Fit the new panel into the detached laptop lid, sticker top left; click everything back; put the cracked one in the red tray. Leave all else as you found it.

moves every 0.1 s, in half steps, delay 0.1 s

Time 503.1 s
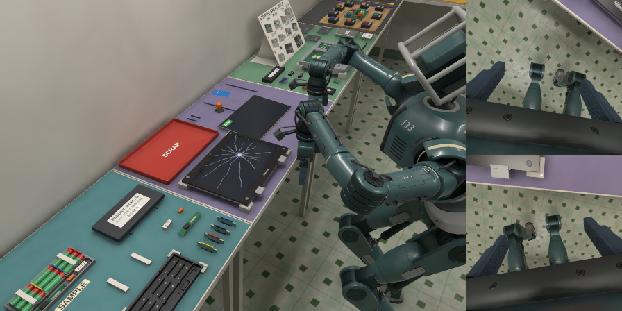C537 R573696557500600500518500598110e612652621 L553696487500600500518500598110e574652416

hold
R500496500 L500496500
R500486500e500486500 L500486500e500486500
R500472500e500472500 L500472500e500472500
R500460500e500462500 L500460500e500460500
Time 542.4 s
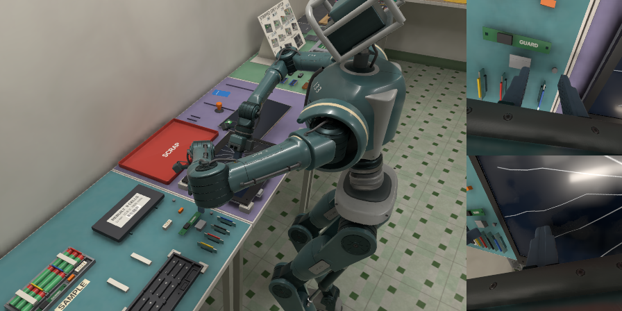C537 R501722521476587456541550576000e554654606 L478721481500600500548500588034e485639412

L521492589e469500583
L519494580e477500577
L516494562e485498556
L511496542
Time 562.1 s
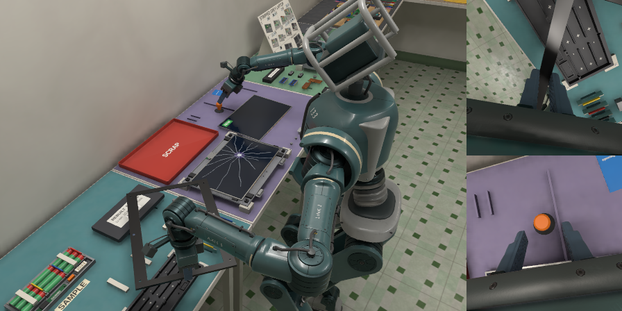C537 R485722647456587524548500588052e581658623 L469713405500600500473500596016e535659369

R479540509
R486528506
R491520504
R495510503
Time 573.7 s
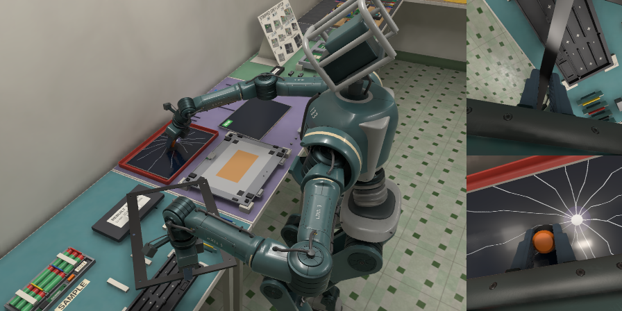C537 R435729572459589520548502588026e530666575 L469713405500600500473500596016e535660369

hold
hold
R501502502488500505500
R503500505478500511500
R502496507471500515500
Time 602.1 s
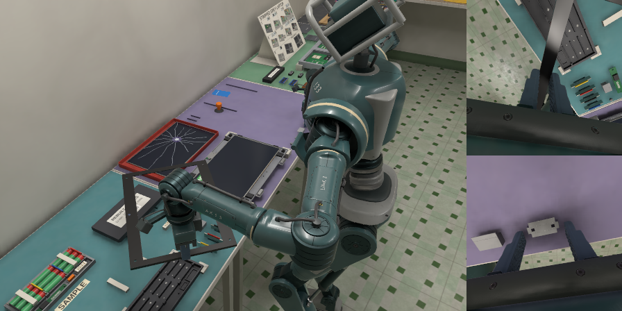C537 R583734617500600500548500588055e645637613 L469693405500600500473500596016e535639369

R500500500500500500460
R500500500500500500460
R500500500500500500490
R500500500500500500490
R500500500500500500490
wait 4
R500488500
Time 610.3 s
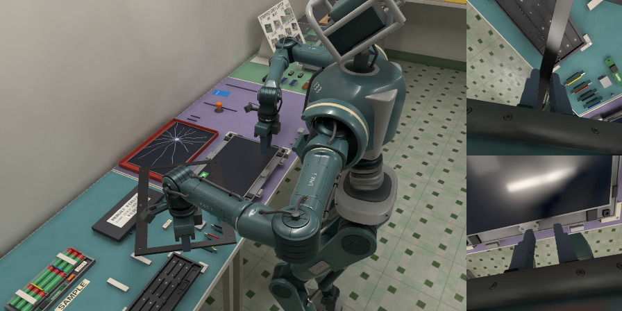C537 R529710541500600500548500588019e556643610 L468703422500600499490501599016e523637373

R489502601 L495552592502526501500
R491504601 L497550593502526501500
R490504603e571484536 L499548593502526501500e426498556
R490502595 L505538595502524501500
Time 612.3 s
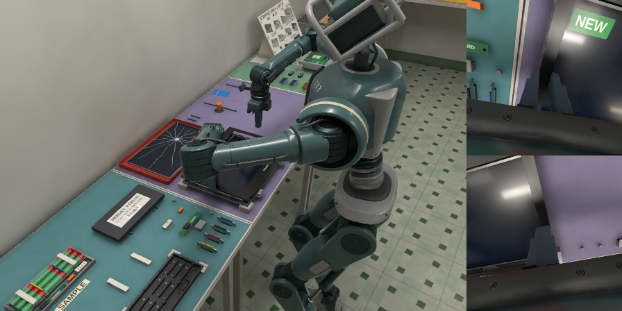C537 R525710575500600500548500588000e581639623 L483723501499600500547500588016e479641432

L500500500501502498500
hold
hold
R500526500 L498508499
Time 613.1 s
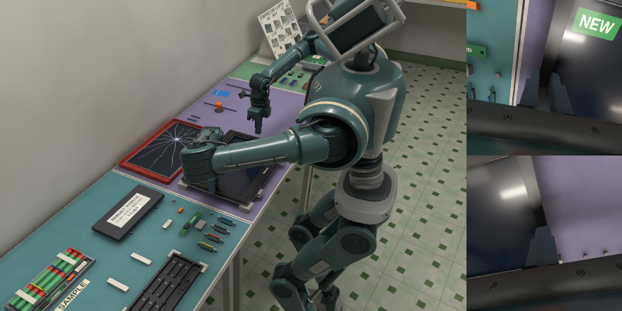C537 R525719576500600500548500588000e580642622 L482726501500600500548500588016e480642432

R500538500 L500510500
R500530500
R500518500
R500508500
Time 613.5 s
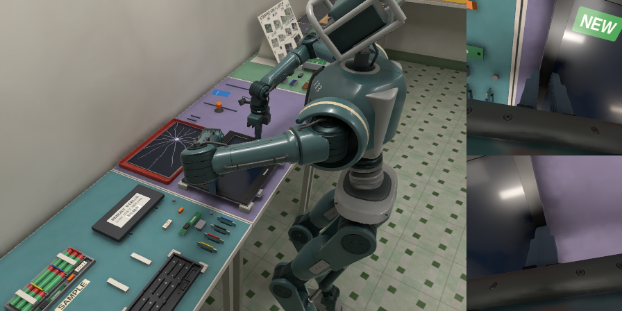C537 R525726575500600500548500588000e579646622 L482727501500600500548500588016e480643432

R500506500
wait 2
R500518500 L500518500
R500526500 L500526500
R500528500 L500530500
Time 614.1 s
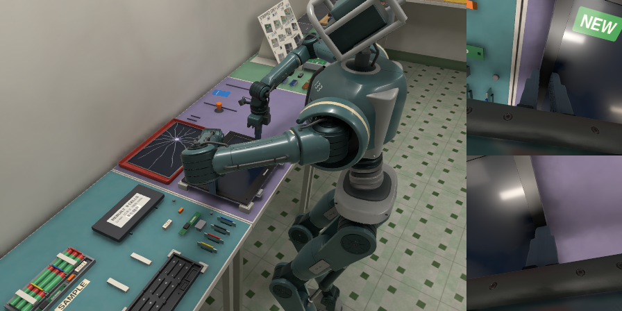C537 R525726575500600500548500588000e579646621 L483727501500600500548500588016e480643432

R500524500 L500526500
R500516500 L500514500
R500506500 L500500500
R500504500 L500498500
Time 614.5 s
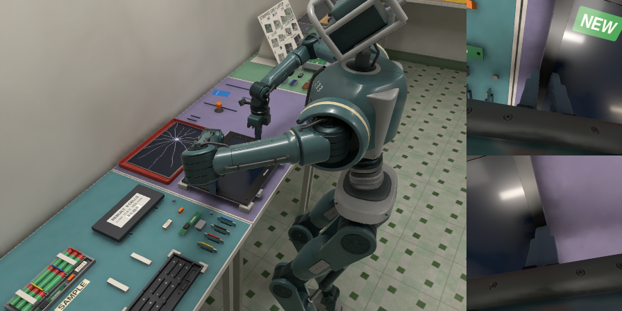C537 R525726575500600500548500588000e579646621 L483728501500600501548500588016e480644432

hold
hold
L498500499
L498502499498500499516
hold
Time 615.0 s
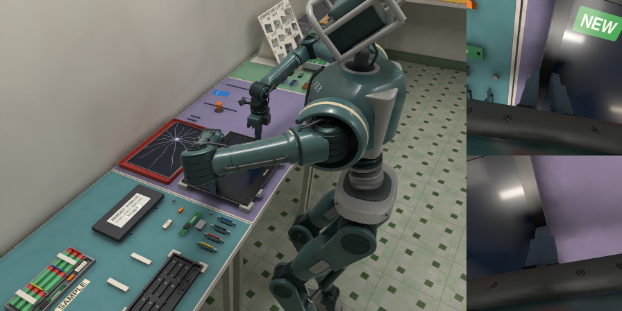C537 R525726575500600500548500588000e579646622 L483728501500600500548500588016e480644432

hold
L502502501500500500500
R500500500 L502498501
R500480500 L500478500
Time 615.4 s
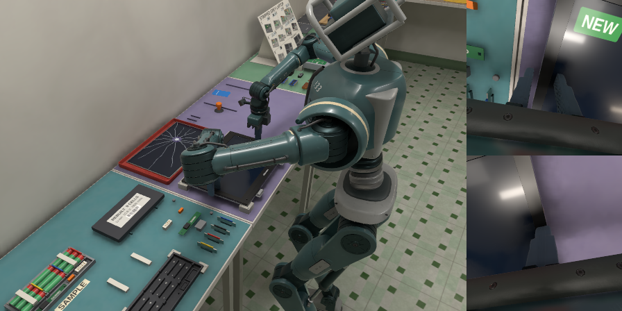C537 R525726575500600500548500588000e579646622 L483727501500600500548500588032e480644432

R499460502500500500540 L498458499500500500522
R507466504500500500540 L497468489e500474485
R520488510500500500540e523490508 L495490474e503486476
R540502519500500500540e542490512 L487504451e509498453
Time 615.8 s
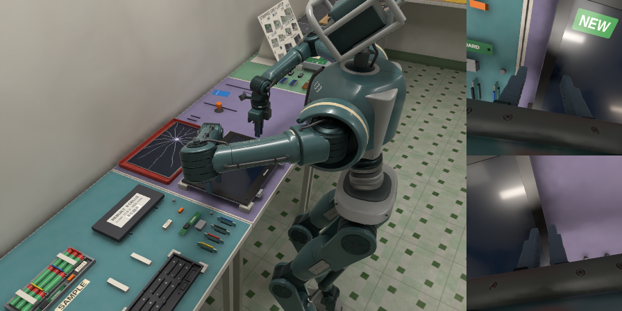C537 R527720576500600500548500588022e582644623 L482722498500600500547500588054e480640428

R560504531500500500532 L480506428e518498434
R577506538 L477508409e527496416
R588506543 L476508400e535494412
R593506546 L477508404e537492417
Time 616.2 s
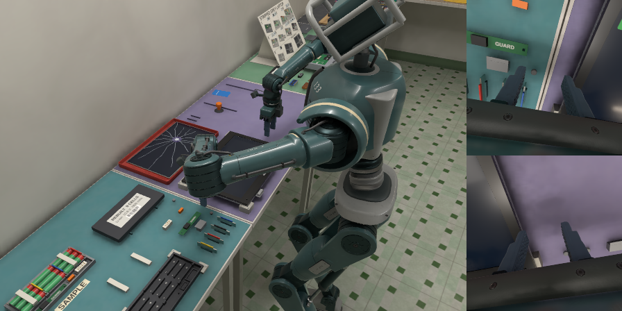C537 R542721584500600500548500588054e600642626 L477723480500600500548500588054e485639412

R597506547e620488494 L479506417
R595506547 L485504442
R592506544 L490504462
R582508539501500498500
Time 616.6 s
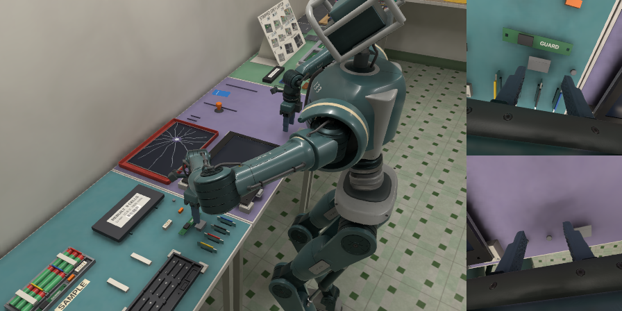C537 R562723594499600499548501588054e626639623 L474724467500600500548500588054e491638401

R569506536 L499500496
R549504526 L500500500
R529502514
R513500506
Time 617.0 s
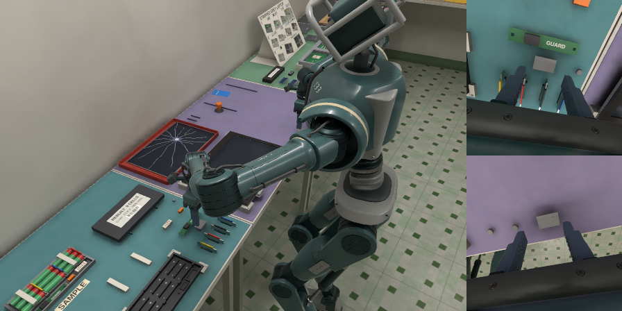C537 R573723599500600500548501588054e639637617 L474724466500600500548500588054e492638400

hold
hold
hold
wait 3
R500512500 L500512500
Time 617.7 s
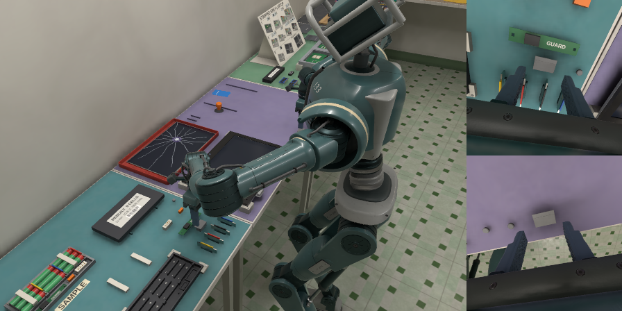C537 R573723599500600500548500588054e639636617 L474724466500600500548500588054e492638401

R501526502 L501526498
R501538502 L502538499
R502542501502500501500 L502542499
R500534500 L501532498499502502500
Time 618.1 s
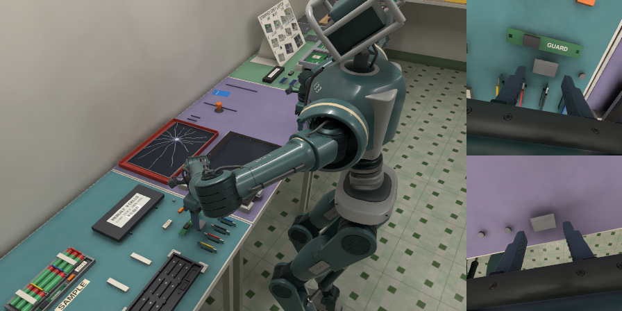C537 R573729600500600500548500588054e636637619 L474730466500600500548500588054e491641402

R500520500 L500518500
L500508500
hold
R500500500 L500500500
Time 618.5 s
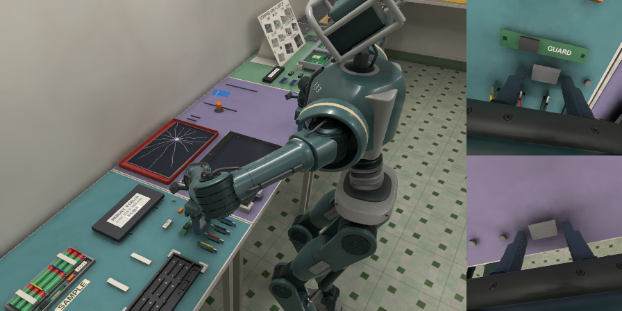C537 R573733600500600500548500588054e634638620 L474734466499600500548501587054e490642403

R500500500500500500460 L500500500500498500460
R500500500500500500460 L500500500500500500460
R500500500500500500460 L500500500500500500460
R500500500500500500460 L500500500500500500460
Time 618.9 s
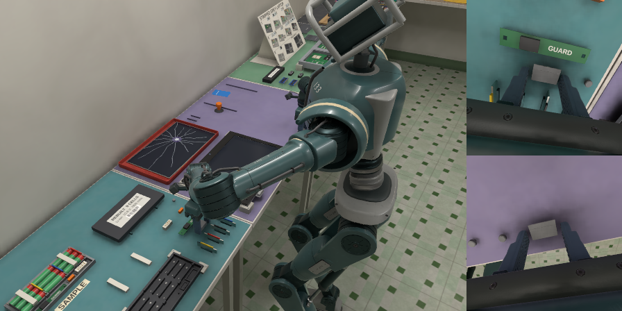C537 R573733600500600500548500588039e634638620 L474734466499600500548501588036e490642403

R500500500500500500464
hold
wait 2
R500492500 L500490500
R500480500 L500478500
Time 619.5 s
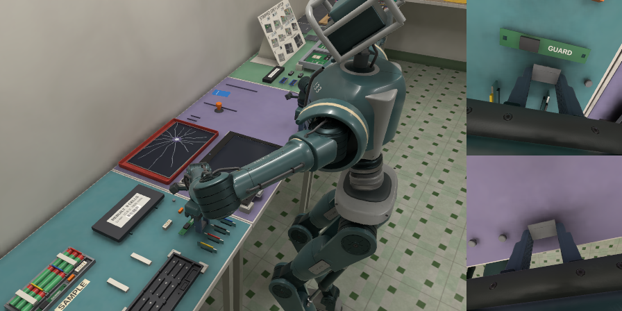C537 R573733600500600500548500588035e634638620 L474734465499600499548501588035e490642403

R499464498 L501460502
R498452493 L509448507
R490446483 L522446517
R481450470 L540452528
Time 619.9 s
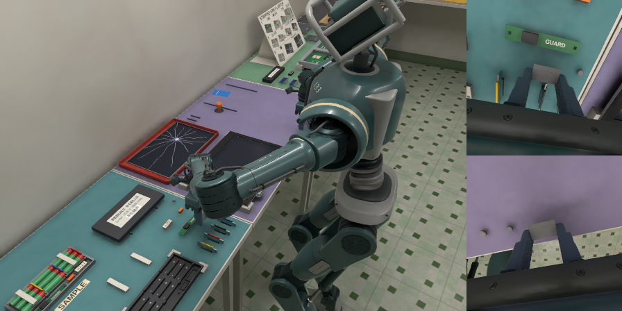C537 R572723598499600501548500588035e638636618 L476723467499600500548501588035e492638401

R469466454 L558470539
R456482442 L571486551
R447492436 L578496555501500498500e472504550
R444498431e394516529 L582500558e467508559
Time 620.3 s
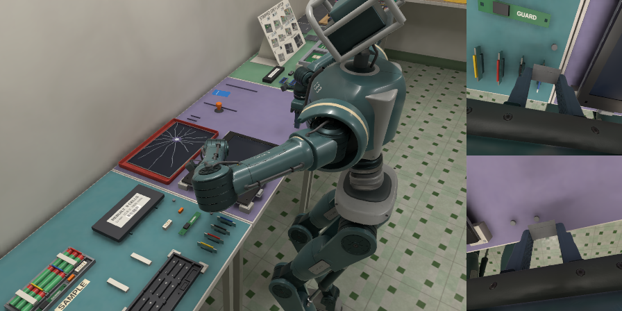C537 R564718587500600501548499588035e626639623 L490719477499600500548501588035e487638407

R443502422498500501500e380514523 L582502556e469512568
R445502414 L582502556e470516577
R453502406 L583502558e472520586
R461500402 L583500558e478522596
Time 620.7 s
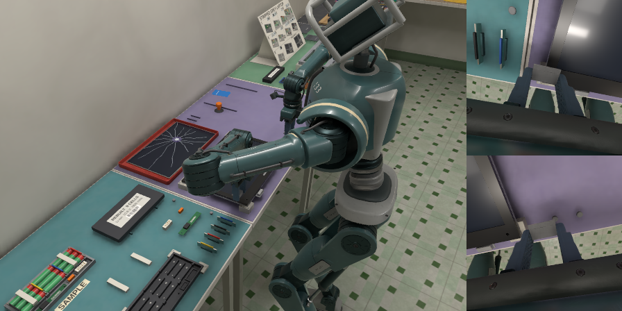C537 R553718569500600500548500588035e599643626 L508719490499600500548501588035e481641424

R471500401 L575500552e484520589
R479500405 L561500542501498498500
R488502416 L542502528
R493502434 L524500519
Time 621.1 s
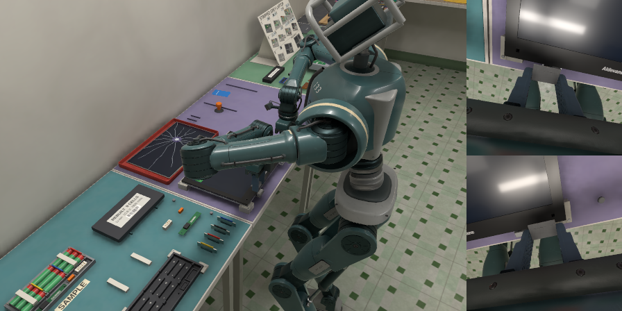C537 R549718549500600500548500588035e573649619 L521720499500600500547500588035e479645440

R496500455 L510500509
R497500472 L503500503
hold
R499500498
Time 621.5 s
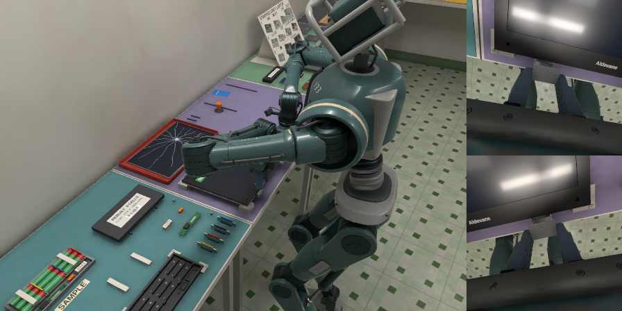C537 R548718543500600500548500588035e566652615 L523720500500600500547500588035e479646442

hold
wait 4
R500510500 L501510498
R500522500 L501522498
R498532499 L501532498
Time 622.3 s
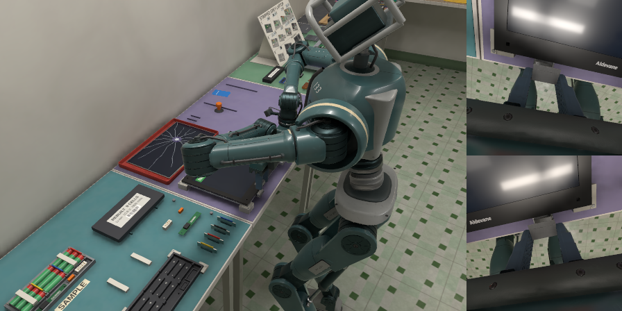C537 R548720543500600500548500588035e566653615 L523721500500600500547500588035e479647442

R498534499 L501532498
R498524499 L501524498
R500514500 L500514500
hold
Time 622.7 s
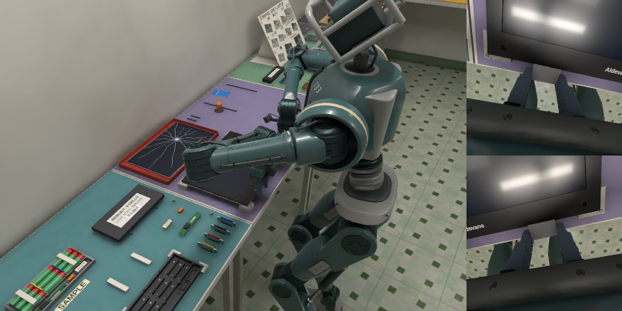C537 R548725543500600500548500588035e567656614 L523727499500600500547500588035e480651442

hold
hold
R500506500 L500508500
R500512500 L500514500
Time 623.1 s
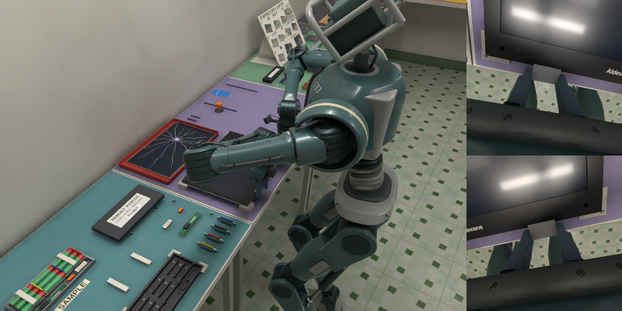C537 R548726543500600500548500588035e567656614 L523728499500600500547500588035e480651442

R500512500
hold
hold
R502518501
R502530501
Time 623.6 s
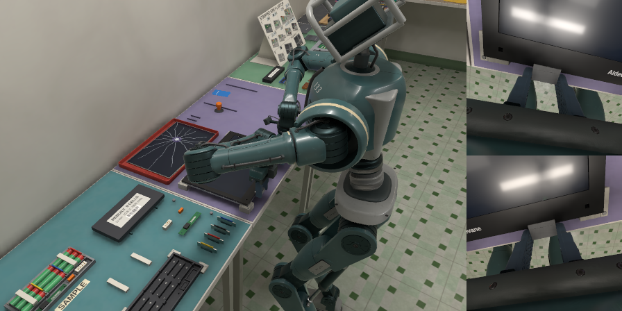C537 R548727543500600500548500588035e567657614 L523728500500600500547500588035e480652442

R502532501
L500508500
R500518500 L500520500
R500504500 L500532500
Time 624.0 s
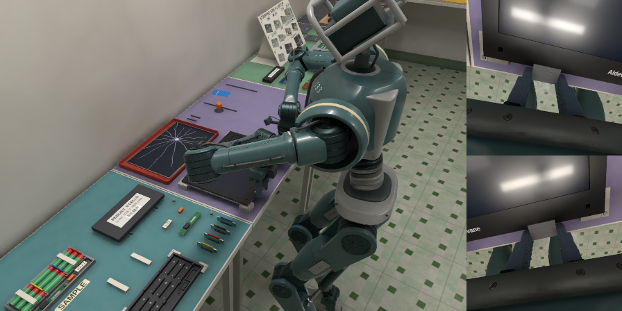C537 R548728543499600500548500588035e567657614 L523728500499600500547500588035e480652442

R500500500 L500534500
L500532500
R500498500 L501514498e499498502
R500496500 L501498498e499492502
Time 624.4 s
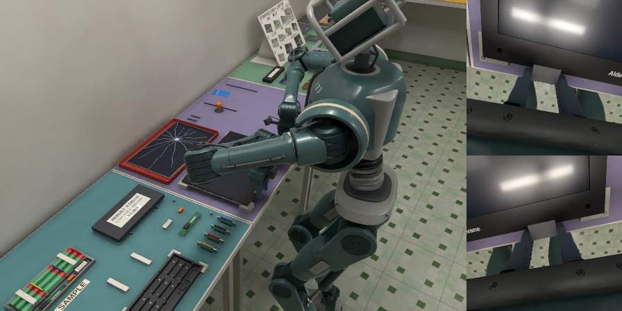C537 R548728543500600500548500588035e567657614 L523729500499600500547500588035e480651442

R500494500 L501496498
hold
hold
L500498500
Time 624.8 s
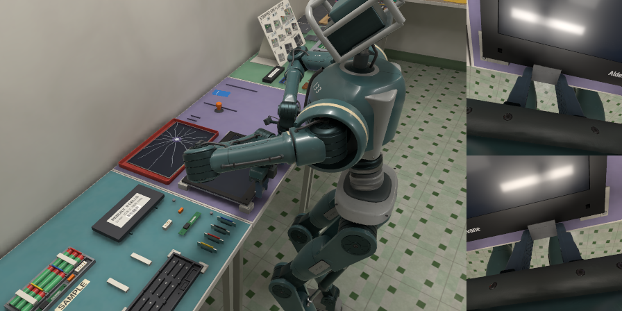C537 R548727543500600500548500588035e567657614 L523728499500600500547500588035e480651442

hold
R500502500 L500502500
R500506500500500500519 L500506500500500500519
hold
hold
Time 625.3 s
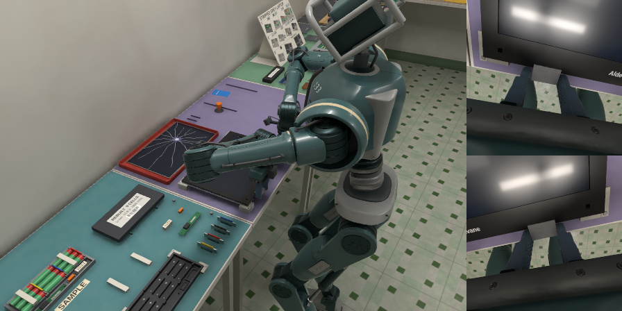C537 R548728543500600500548500588035e567657614 L523729499500600500547500588049e480651443

hold
hold
hold
hold
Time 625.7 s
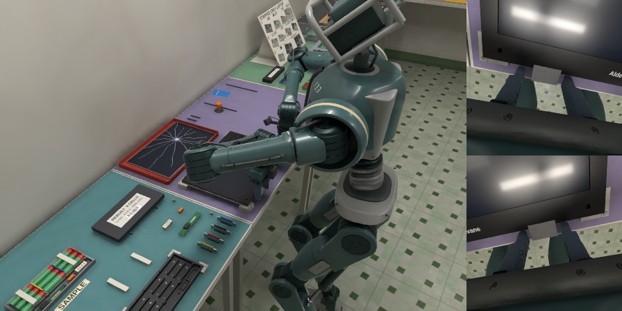C537 R548728543500600500548500588054e567657614 L523729499500600500547500588054e480651443

hold
R500496500 L500496500
R500474500 L500474500
R499452502500500500472 L498452499500500500472
R503464511 L490464499
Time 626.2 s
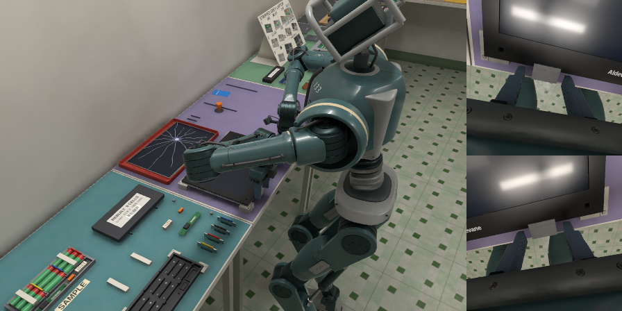C537 R548724543500600500548500588054e567654615 L523725500500600500547500588054e479648442

R508488525 L478488498
R513502551 L457502498
R519504574 L437502497
R526506594 L418504496e502480461
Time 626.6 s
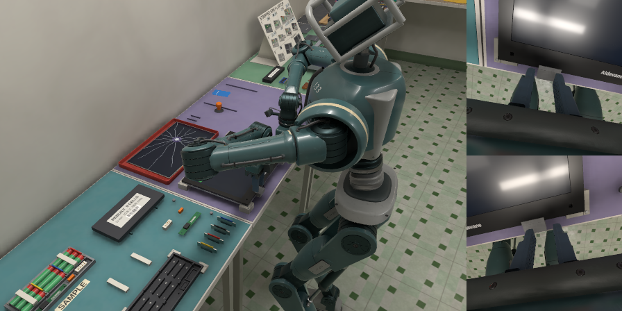C537 R550721550500600500548500588026e579650621 L516722499500600500547500588026e479646436

R533508605 L404504496e503480459
R543508607 L397504497e503482466
R553506602502500499500 L398504495e504488472
R554506590 L400506493e503494480
